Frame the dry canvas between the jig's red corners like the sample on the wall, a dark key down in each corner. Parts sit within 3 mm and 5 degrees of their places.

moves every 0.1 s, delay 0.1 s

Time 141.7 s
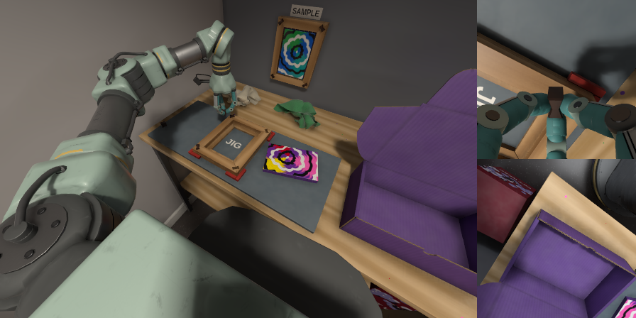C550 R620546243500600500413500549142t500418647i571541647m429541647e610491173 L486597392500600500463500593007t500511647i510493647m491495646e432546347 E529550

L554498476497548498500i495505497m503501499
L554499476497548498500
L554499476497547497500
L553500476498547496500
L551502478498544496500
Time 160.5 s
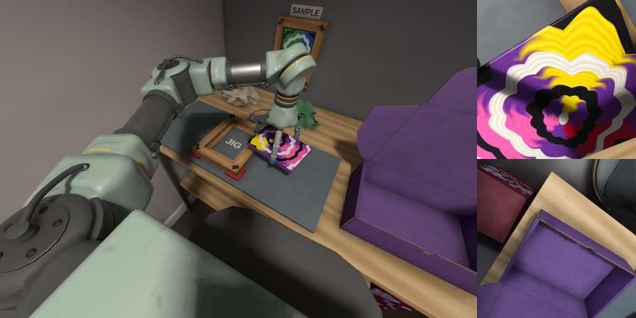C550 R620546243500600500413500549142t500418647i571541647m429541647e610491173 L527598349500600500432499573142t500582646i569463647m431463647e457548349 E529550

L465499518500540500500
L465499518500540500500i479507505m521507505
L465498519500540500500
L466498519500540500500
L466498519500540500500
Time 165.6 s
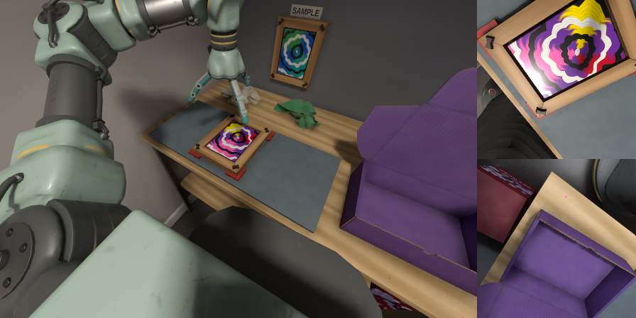C550 R620546243500600500413500549142t500418647i571541647m429541647e610491173 L490569360500600501556499583142t500608627i594446630m405445629e423523341 E529550

done
